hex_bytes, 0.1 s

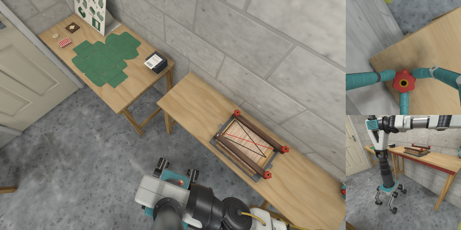R 907 946 -70, 6 100 7, -97 5 23, 30, tips 0 -20 197, 18 11 199, -19 13 199. Base. Head 20 69. Camera 1789, -1 93 37, 100 1 0

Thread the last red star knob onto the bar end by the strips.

7FB808801800800800BB380080D8007E57F47F38197F37F3800800800800800
